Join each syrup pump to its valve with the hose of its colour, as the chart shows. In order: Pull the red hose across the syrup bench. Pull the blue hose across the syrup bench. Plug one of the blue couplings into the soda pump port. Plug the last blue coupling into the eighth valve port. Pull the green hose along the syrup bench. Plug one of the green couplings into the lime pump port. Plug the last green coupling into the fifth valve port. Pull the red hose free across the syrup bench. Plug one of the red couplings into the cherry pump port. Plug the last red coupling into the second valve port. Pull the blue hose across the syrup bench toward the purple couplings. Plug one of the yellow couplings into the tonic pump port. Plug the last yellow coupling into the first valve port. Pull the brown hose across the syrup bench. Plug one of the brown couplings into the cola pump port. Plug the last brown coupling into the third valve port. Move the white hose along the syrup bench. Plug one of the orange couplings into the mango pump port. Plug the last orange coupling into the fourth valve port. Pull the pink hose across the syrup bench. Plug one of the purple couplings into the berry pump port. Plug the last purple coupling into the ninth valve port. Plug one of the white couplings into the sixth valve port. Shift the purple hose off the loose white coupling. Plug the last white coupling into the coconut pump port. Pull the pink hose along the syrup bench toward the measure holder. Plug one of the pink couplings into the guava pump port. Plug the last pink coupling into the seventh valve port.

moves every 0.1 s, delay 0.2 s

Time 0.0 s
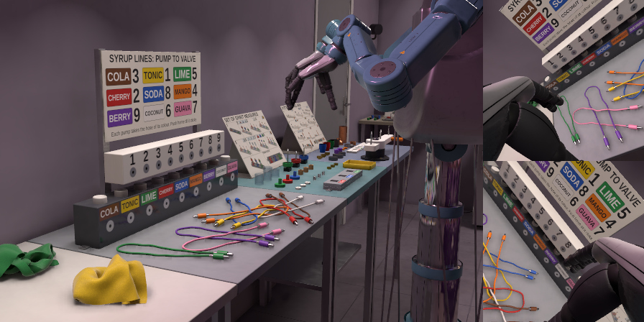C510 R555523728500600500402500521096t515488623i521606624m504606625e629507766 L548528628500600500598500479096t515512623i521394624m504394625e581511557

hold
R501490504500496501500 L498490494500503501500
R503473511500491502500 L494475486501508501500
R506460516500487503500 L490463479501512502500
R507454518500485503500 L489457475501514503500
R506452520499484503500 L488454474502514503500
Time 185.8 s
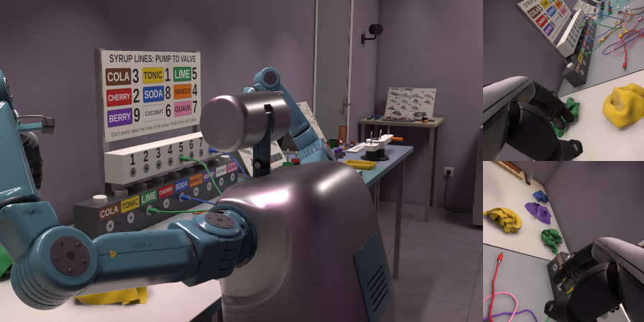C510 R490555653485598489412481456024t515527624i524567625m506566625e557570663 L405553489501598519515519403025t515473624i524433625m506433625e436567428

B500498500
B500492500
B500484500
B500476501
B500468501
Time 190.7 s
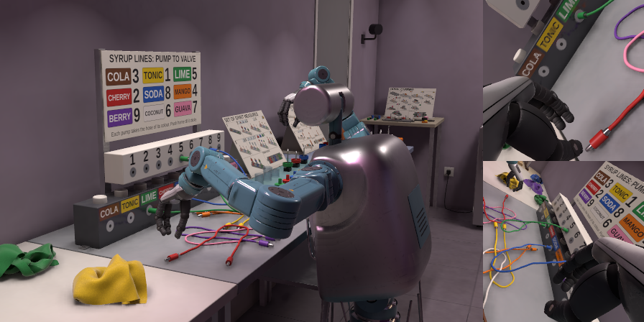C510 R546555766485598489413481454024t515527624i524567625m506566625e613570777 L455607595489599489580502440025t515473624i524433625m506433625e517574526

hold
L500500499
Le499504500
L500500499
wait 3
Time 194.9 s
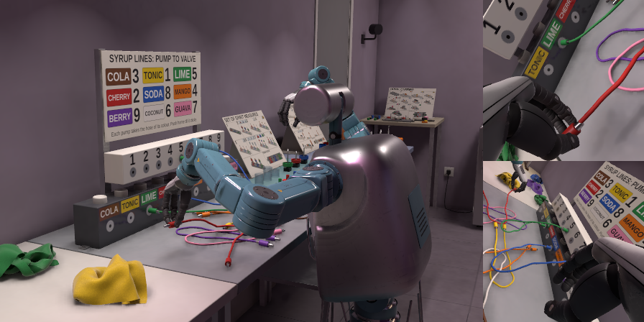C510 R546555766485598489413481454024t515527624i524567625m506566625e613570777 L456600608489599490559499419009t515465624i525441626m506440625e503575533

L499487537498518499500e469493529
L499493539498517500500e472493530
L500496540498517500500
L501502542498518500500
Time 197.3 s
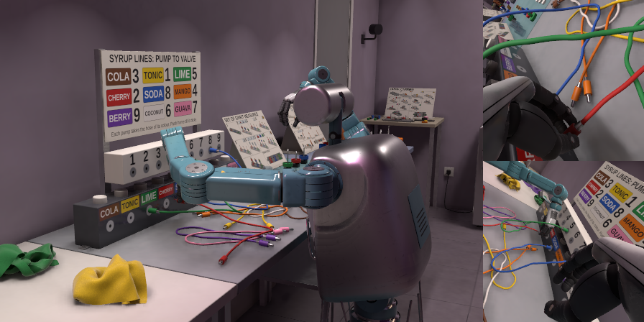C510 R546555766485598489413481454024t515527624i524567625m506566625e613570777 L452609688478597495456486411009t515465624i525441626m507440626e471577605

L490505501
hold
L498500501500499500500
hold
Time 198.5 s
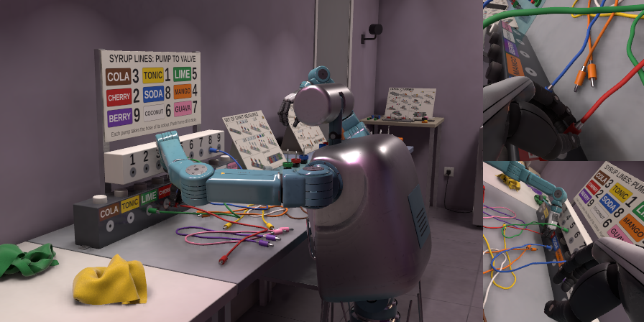C510 R546555766485598489413481454024t515527624i524567625m506566625e613570777 L446612688477597495462486409009t516465624i524440626m507441625e471578606

L498500500
hold
hold
L497499499502500503500
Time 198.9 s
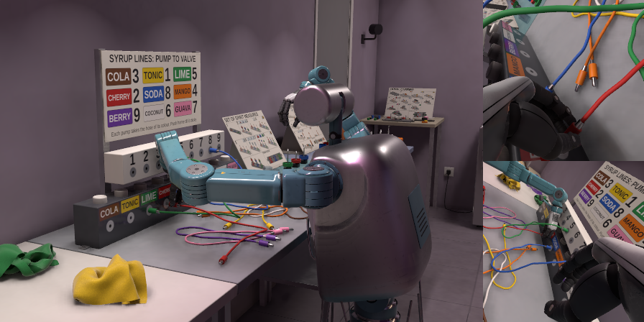C510 R546555766485598489413481454024t515527624i524567625m506566625e613570777 L445612688476597495462486409009t517465624i524440626m507441625e471578607

L496498498503500505500
L496498498503500506500
L494499500502499505500t503471487
L492500500501499503500
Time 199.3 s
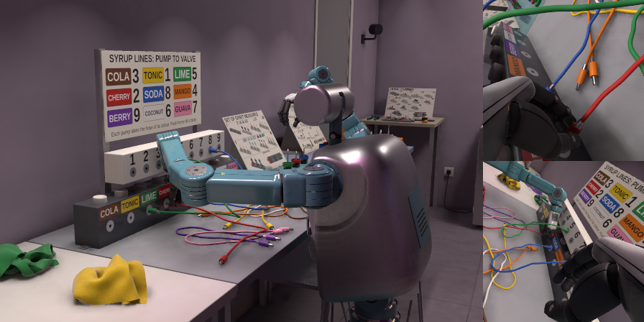C510 R546555766485598489413481454024t515527624i524567625m506566625e613570777 L445611688471596498462487409009t517465624i524440626m507441625e471579604

L491500501
L492501501
L491500500
Lt500471487m499513493
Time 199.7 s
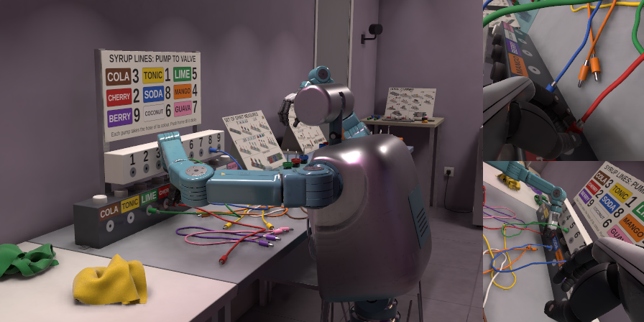C510 R547555765485598489413481454024t515527624i524567625m506566625e613570777 L444611689470595499462487408008t518465624i524441625m507442625e471579605

hold
L493501499
hold
Lt499478491i497512495m498510495
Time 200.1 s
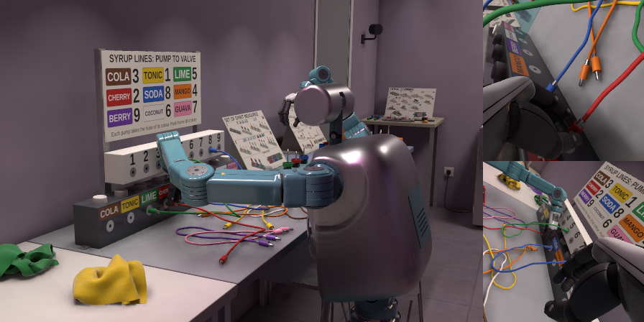C510 R546555765485598489413481454024t515527624i524567625m506566625e613570777 L443611689470595499462487408008t518465624i524441625m507441625e471579605

L495501499t499492498i499504499m499504499
L497500499t500501500i500499500m500499500
L499500500t500501500m501499500
L502500499t500502500i500499500m501498500e500497496
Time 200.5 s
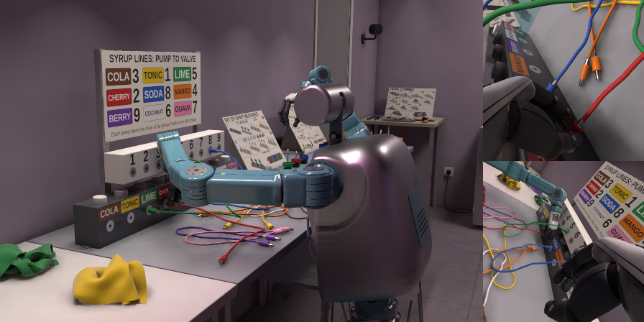C510 R546555766485598489413481454024t515527624i524567625m506566625e613570777 L443611689469595499462487408011t519466625i524439626m507441625e471579605

L504501499500502500500t500502500i500498500m500498500e500498496
L504502498500505500500t500503500i500497500m500496500
L504503498499506500500m500498500
L503503498499505499500
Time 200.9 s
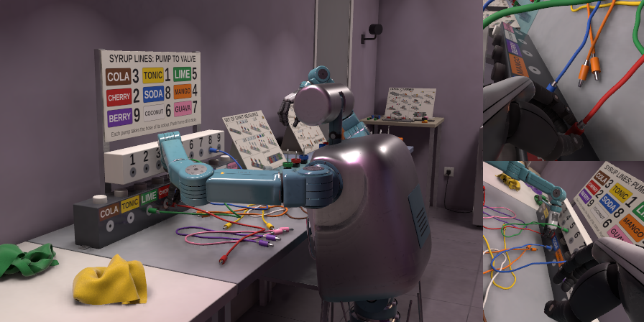C510 R546555766485598489413481454024t515527624i524567625m506566625e613570777 L444611689469595500460487409016t518468625i524437626m507438625e471578604

L503501499500503499500t498501500
L501501499m499500501
Lt498500500
Lt498500500m499500500
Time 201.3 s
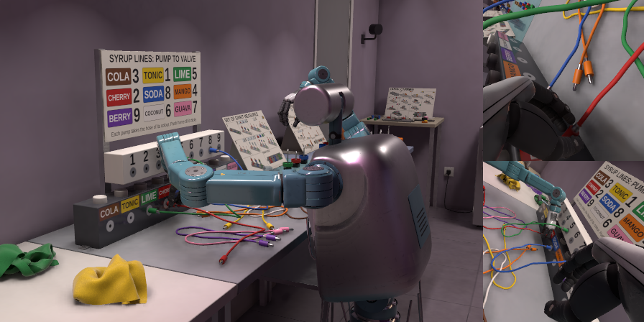C510 R546555766485598489413481454024t515527624i524567625m506566625e613570777 L445612688470595501455487412019t517470625i524436626m507437625e471579604

Lt498496500i499504500m500504500
Lt499494500i499506500m500506500
Lt500494500i500506500
Lt500499499m500501499
Lt501487496i499506498m499506497
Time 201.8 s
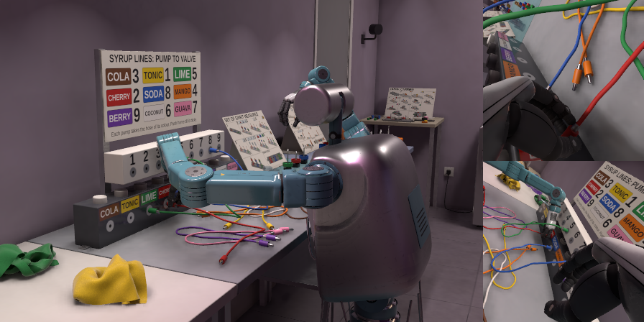C510 R546555766485598489413481454024t515527624i524567625m506566625e613570777 L445612688470595501455487411013t515468625i524439626m507440626e471579604

Lt503476490i498511495m499511494
Lt504468485i497515493m499515492
Lt504469486
hold
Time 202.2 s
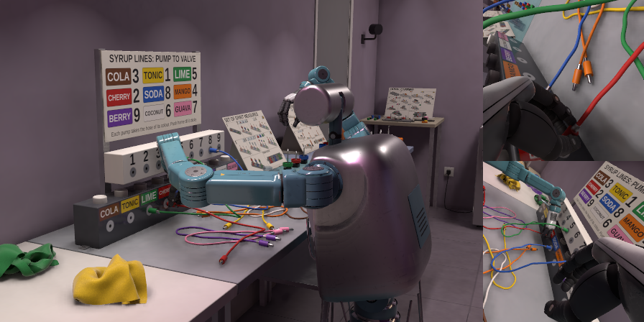C510 R546555766485598489413481454024t515527624i524567625m506566625e613570777 L445612688470595501455486412010t515466624i524441625m506441625e471579604

Lt503473489i497513495m498514494
Lt502479492i497510496m498511495
hold
L498500500500501500500t503477491i497511496
L497499500t503474489i497513495m500513494
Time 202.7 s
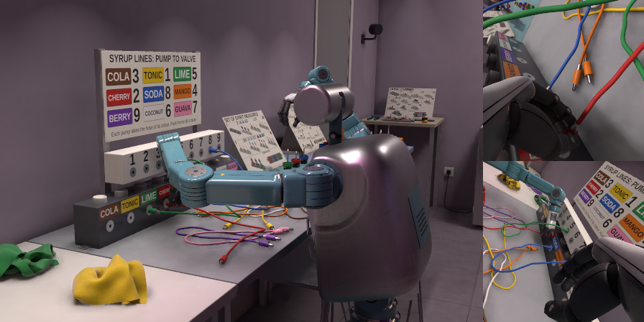C510 R546555766485598489413481454024t515527624i524567625m506566625e613570777 L445612688470595501455486412009t515465624i524441625m506441625e471579604

L495499500t504472488i497515494m500514493
L493500501t503471487i497516494m499515493
L492501501
L491501501m499515493
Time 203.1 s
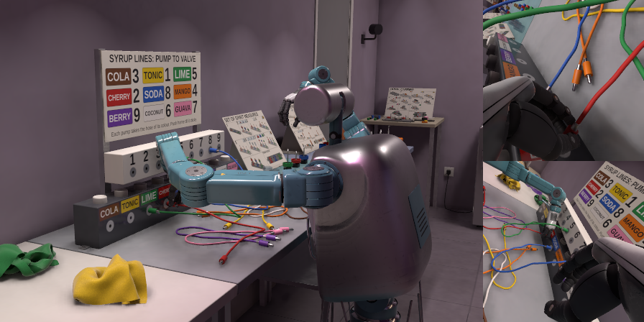C510 R546555765485598489413481454024t515527624i524567625m506566625e613570777 L445612688470595501454487412009t516465624i524440625m506441625e471579604

L491501501
hold
hold
hold
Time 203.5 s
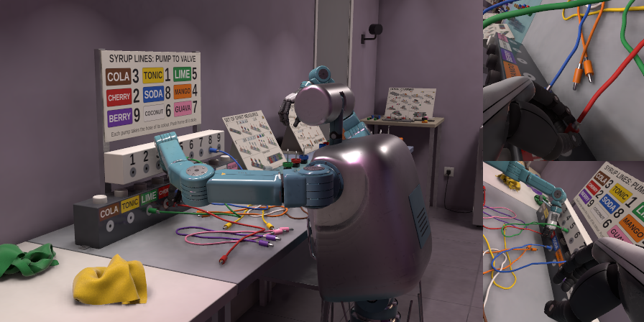C510 R547555765485598489413481454024t515527624i524567625m506566625e613570777 L444612688470596501454487412009t518464624i524440626m507441625e471579605

L491501499500500501500t499472487i497517493
L490501499
L489501499
L488501499
L488501499t501471487
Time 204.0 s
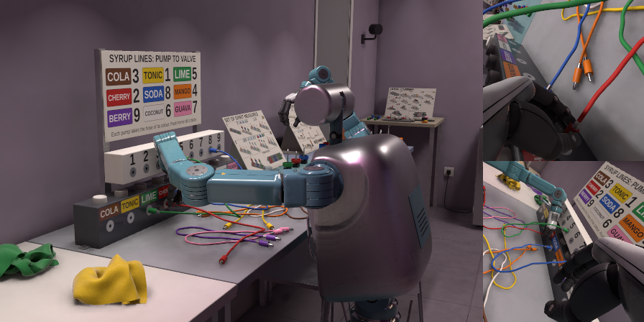C510 R547555765485598489413481454024t515527624i524567625m506566625e613570777 L444612688470596501453486413009t518464624i523440626m507440625e471579606

L491501499500499501500
hold
hold
L491502499501498502500
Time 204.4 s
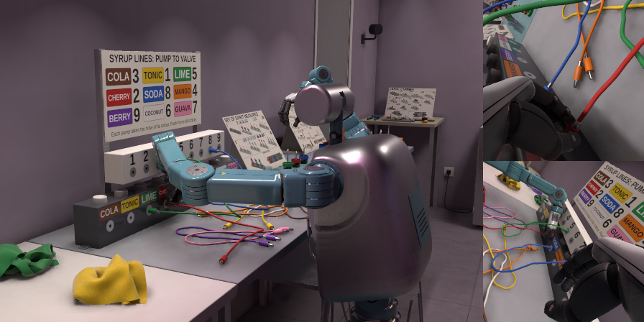C510 R547555766485598489413481454024t515527624i524567625m506566625e613570777 L443612688470595501452486413009t518464624i523439626m507440625e471579606

L491502500501497503500
L489502499
L488502499
hold
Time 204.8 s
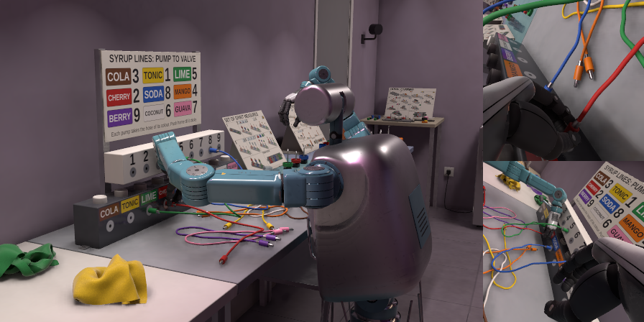C510 R547555765485598489413481454024t515527624i524567625m506566625e613570777 L443612688469595502453486413009t518464624i523439626m507440625e471579606

hold
hold
L492502499t499486495i499509497m499509497
L495501499t499500500i500501500m500501500
L498501499t500501500i500499500m500499500
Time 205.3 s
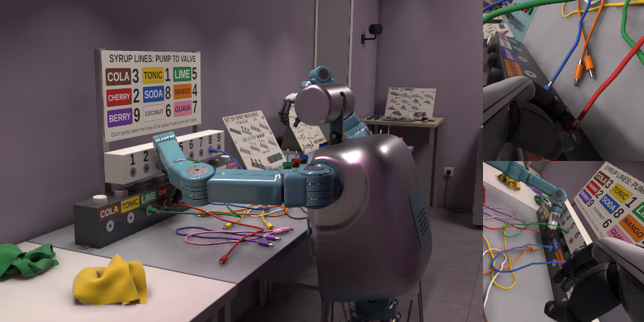C510 R547555765485598489413481454024t515527624i524567625m506566625e613570777 L442612689469595502453486413009t519463624i524439626m507439626e471579606

L502499499t500502500i499499500m500499500
L506490497i499499499m500499499
L510481494500499500500t500502499i500498499m500498499
L514476489500495499500t498506500i500495499m499496499
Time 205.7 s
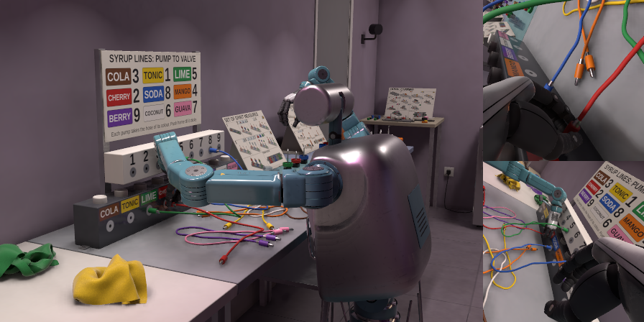C510 R546555766485598489413481454024t515527624i524567625m506566625e613570777 L443611688468595501455486412014t519466624i524436626m508437626e471578604

L516479484500489498500t497506501i500497500e499488478
L513487474501481497500t497505501m499498500
L509497467502474496500
L505502463502472495500t498502500i500501500
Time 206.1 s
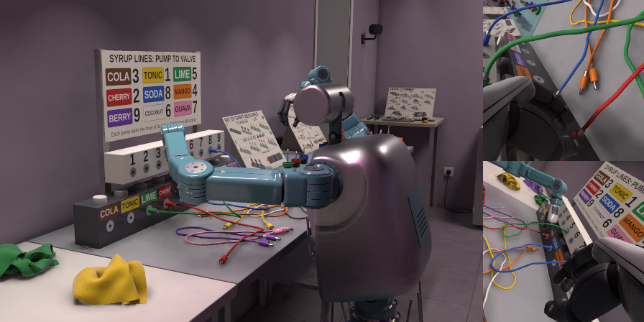C510 R546555766485598488413481454024t515527624i524567625m506566625e613570777 L449602683469595498465487407023t517471624i524433625m507433625e471574595

L504504463502471495500t499501500
L504505463502471496500
L504505464503471496500
L503504464503471496500
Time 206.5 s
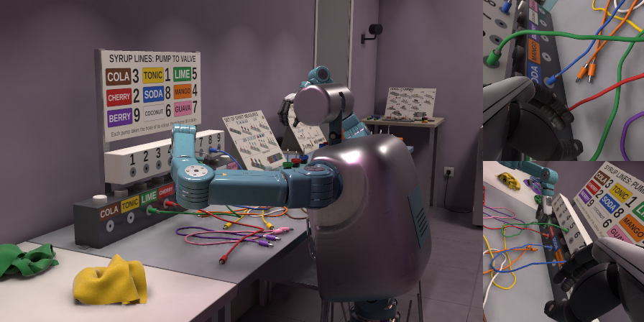C510 R546555766485598488413481454024t515527624i524567625m506566625e613570777 L452603667477597490505491401024t516473624i523433625m506433625e473575578

L504503464503472497500e511497468
L504502468503475498500
L504501474503479498500
L502501485501488498500
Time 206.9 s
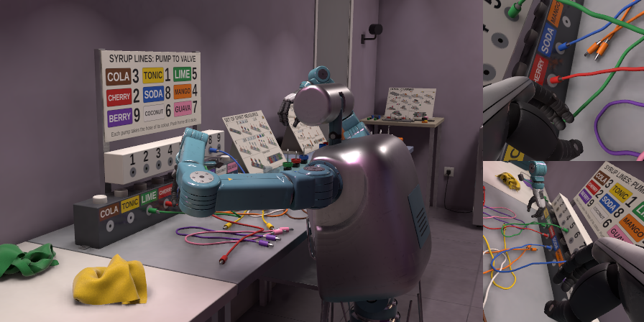C510 R546555766485598488413481454024t515527624i524567625m506566625e613570777 L454604651486598488545495411025t516473624i523434625m506433625e477574564

L500501495500496499500
hold
L500500500
B499501500
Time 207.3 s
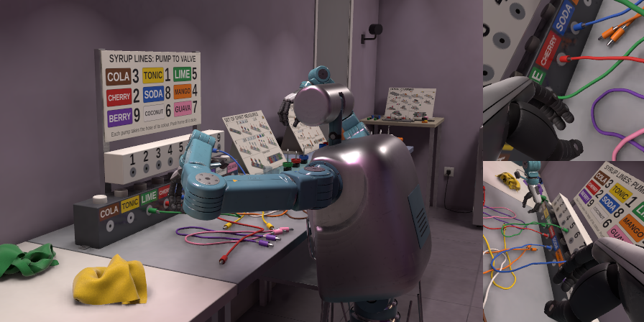C510 R546555766485598489413481454024t515527624i524567625m506566625e613570777 L455605646490599488558496419025t516473624i523434625m506433625e479575561

B492503500
B480507500
B466512500
B456517499
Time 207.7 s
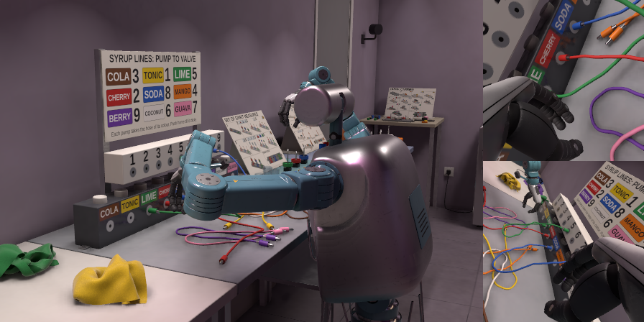C510 R548556763485598488413481454024t515527624i524567625m506566625e616570774 L457605643490599487558495418025t516473624i523434625m506433625e481575558

B449519499
B447519499
B449518500
B456516500
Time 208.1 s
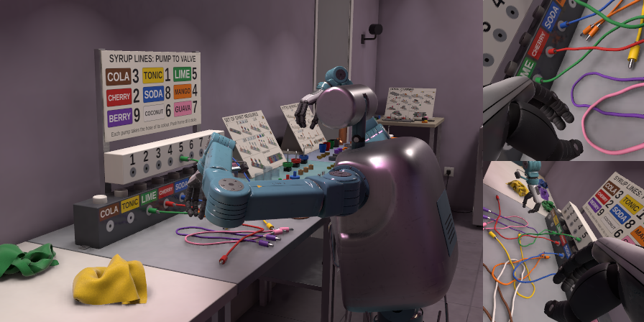C510 R565555746485598489413481455024t515527624i524567625m506566625e632570758 L473605626490599488557496418025t516473624i523434625m506433625e497575542

B466512499
B479508499
hold
hold
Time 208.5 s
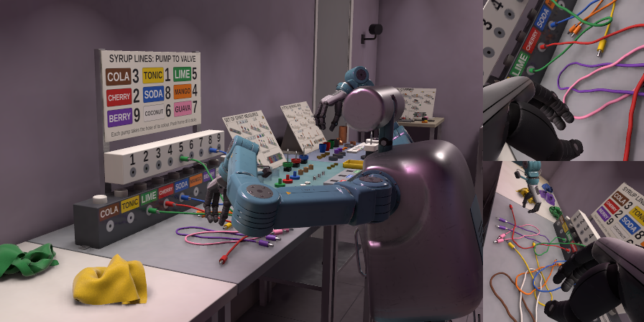C510 R577555733485598489413481455024t515527624i524567625m506566625e644570745 L485604614489599488557496418025t516473624i523434625m506433625e508575530

hold
hold
hold
hold
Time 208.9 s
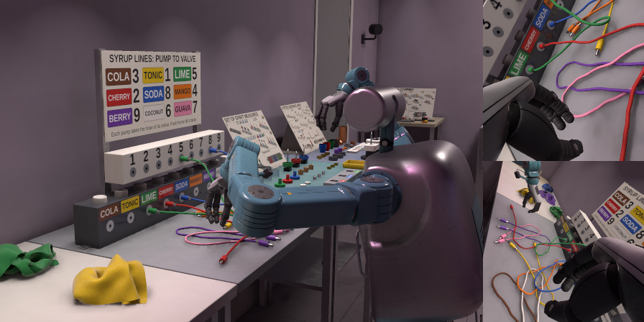C510 R577555734485598489413481455024t515527624i524567625m506566625e643570745 L485605615490599488557496418025t516473624i523434625m506433625e508575530

hold
hold
L500500498500499500500
L502500489501492500500
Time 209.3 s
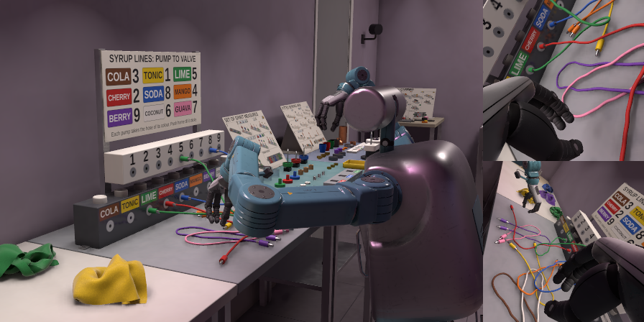C510 R577555734485598489413481455024t515527624i524567625m506566625e643570745 L485605614490599488557496418025t516473624i523434625m506433625e508575530

L503500479502484499500
L505500471504477499500
L505501466504473500500
L506502465504472500500
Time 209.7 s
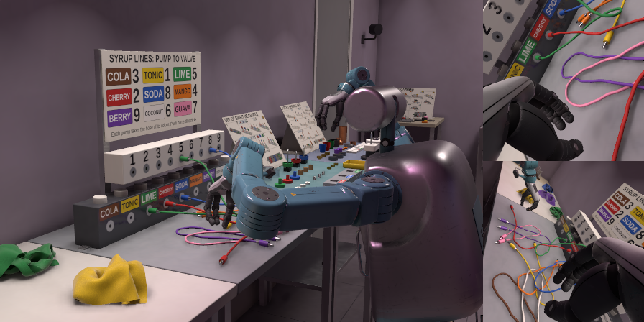C510 R577555734485598489413481455024t515527624i524567625m506566625e643570745 L486605607493599489573498432025t516473624i523434625m506433625e511575524

L506503467503473500500
L504506474503476500500
L502508482502480500500
L501506490501488500500
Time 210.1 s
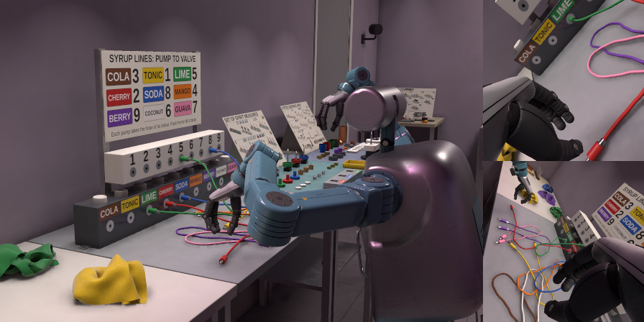C510 R577555734485598489413481455024t515527624i524567625m506566625e643570745 L489606593496600493594501465025t516473624i523434625m506433625e517575516

hold
hold
hold
hold
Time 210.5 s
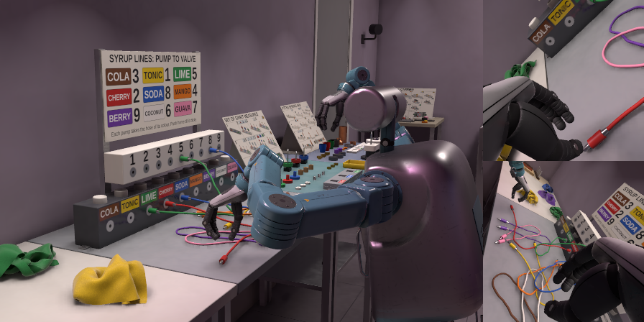C510 R577555734485598489413481455024t515527624i524567625m506566625e643570745 L489608591497600493597502475025t516473624i523434625m506433625e518576516

hold
L500500501
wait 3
L500516504
L499532507
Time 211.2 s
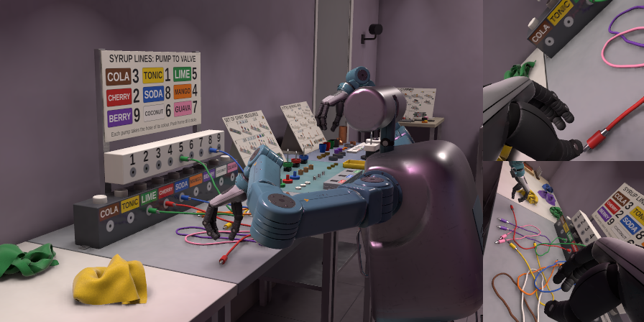C510 R577555734485598489413481455024t515527624i524567625m506566625e643570745 L489608591497600493597501475025t516473624i523434625m506433625e517576516

L499535506
L500529503e501506498
L500520501
L500511500
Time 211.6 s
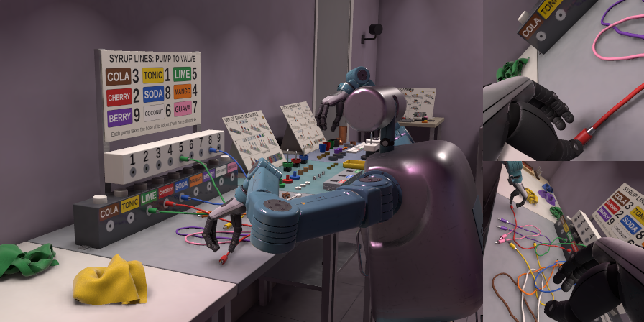C510 R577555734485598489413481455024t515527624i524567625m506566625e643570745 L489620593497600493597501475025t516473624i523434625m506433625e517580517

L500506500
hold
hold
Lt500495500i500505500m500505500
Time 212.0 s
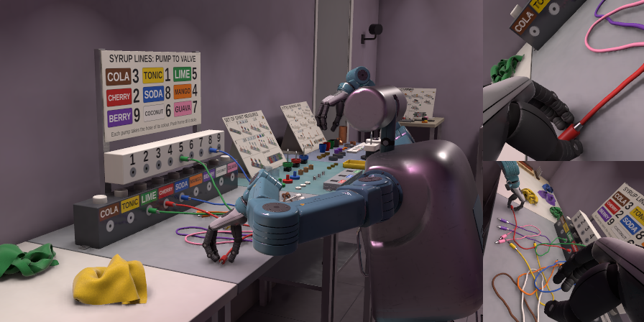C510 R577555734485598489413481455024t515527624i524567625m506566625e644570745 L489623593497600494597502475024t515473624i523434625m506433625e517580516

hold
Li500505500m500505500
Lt500494500i500505500m500505500
Lt500494500i500505500m500505500
Lt500493500i500506500m500505500
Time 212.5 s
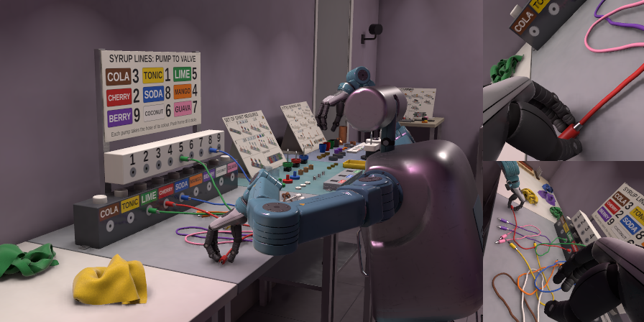C510 R577555734485598489413481455024t515527624i524567625m506566625e644570745 L489623593497600494597501475017t515471625i524439626m506438625e517580516

Lt501497499i500501500m500505500
Lt502485496i499505498m500505498
Lt503474490i498511495m499509494
Lt504465485i497515493m499513492
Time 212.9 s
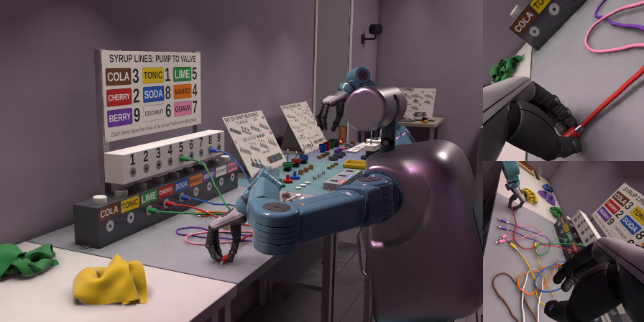C510 R577555734485598489413481455024t515527624i524567625m506566625e644570745 L489623593497600494597501475013t515470625i524442626m507443626e517580516

hold
Li497515494m499514493
Lm498514493
hold
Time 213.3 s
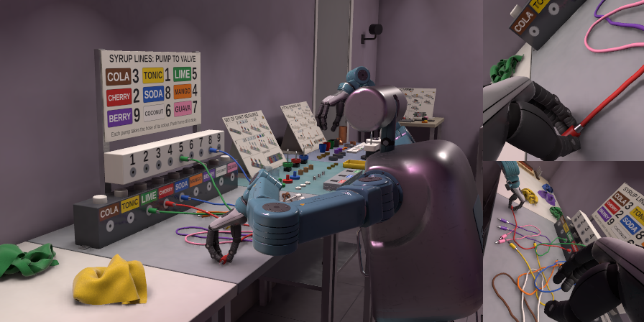C510 R577555734485598489413481455024t515527624i524567625m506566625e644570745 L489623593497600494597501475009t515467625i523443625m508443625e517580516

hold
L499487501500505501500
L499472505501510503500
L498465511502516504500
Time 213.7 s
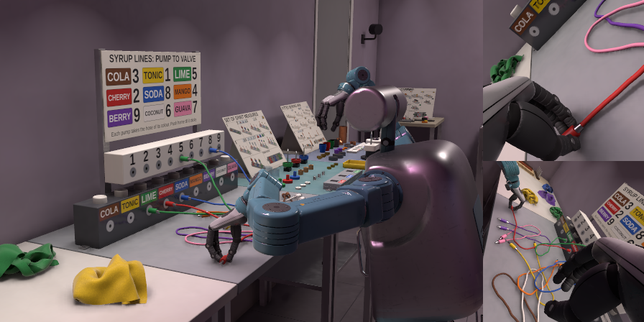C510 R577555734485598489413481455024t515527624i524567625m506566625e644570745 L488622593496600494596502472009t515467625i524443625m507442625e517580516

L497467517502521505500
L496470520502523505500
L495472522503523504500
L495474523504523504500
